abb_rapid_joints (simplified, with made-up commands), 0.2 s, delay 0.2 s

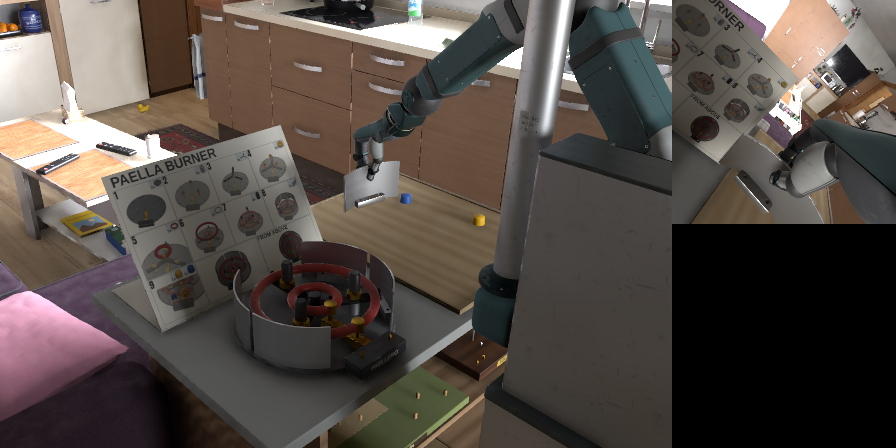R joints -83 33 98 7 -3, 127 636 201, 4 9 -100, 9 99 9, 0, tips 15 39 124, 21 53 125, 3 51 125. Torso joints 653. Base. Camera -816 -240 751, 62 64 -46, 72 -69 1
MoveAbsJ [-82.7,32.7,98.2,6.8,-3.0], v10, fine, tool0;
g_MoveTo 0.0;
Set_thumb [15.5,39.2,123.9];
Set_index [21.4,53.0,124.9];
Set_middle [3.4,50.6,125.1];
Set_torso [653.4];
Set_base [0.0,0.0,0.0];

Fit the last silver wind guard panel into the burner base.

MoveAbsJ [-82.6,32.6,98.2,6.8,-3.0], v200, fine, tool0;
Set_thumb [15.5,52.3,119.2];
Set_index [20.7,46.3,122.4];
Set_middle [4.3,44.0,121.5];
Set_base [-86.2,0.2,-0.2];
